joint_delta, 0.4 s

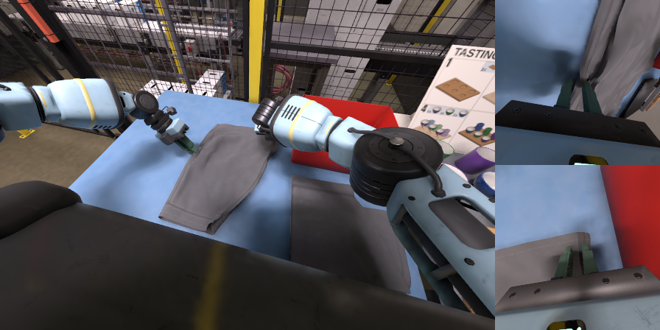R joints 110 -12 -112 42 -113 62 -115, 688 35 23, 53 -12 -84, 0 -99 14, 18. L joints -57 124 54 83 136 -53 3, 531 325 23, 1 -53 -85, 1 -85 53, 20. Torso joints 407. Base. Head 14 54. Camera 183 18 503, 56 14 -81, 25 -97 0

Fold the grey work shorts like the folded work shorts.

R536527508569506529523503 L530475498506495469499503
